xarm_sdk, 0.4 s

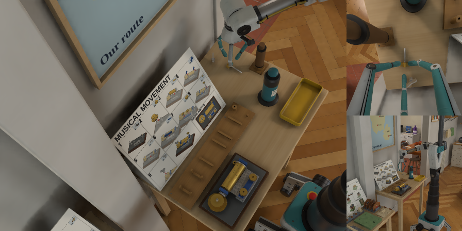R 623 -188 854, 0 0 -100, 56 83 0, 34, tips 0 -18 200, 16 9 200, -28 16 200. Base. Camera 124 563 2134, 37 -29 -88, -77 -63 -12
arm.set_servo_cartesian([623.0, -187.7, 853.6, -179.8, 0.0, 146.3])
arm.set_gripper_position(163)
arm.move_thumb(0.0, -18.3, 199.6)
arm.move_index(16.3, 9.4, 199.6)
arm.move_middle(-28.1, 16.0, 199.8)
base.move(0.0, 0.0, 0.0)

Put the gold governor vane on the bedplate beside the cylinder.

arm.set_servo_cartesian([622.2, -187.5, 846.3, -179.8, 0.0, 146.2])
arm.move_thumb(0.0, -17.4, 199.6)
arm.move_index(15.0, 8.9, 199.6)
arm.move_middle(-30.8, 17.4, 199.7)
base.move(0.0, 0.1, 0.0)
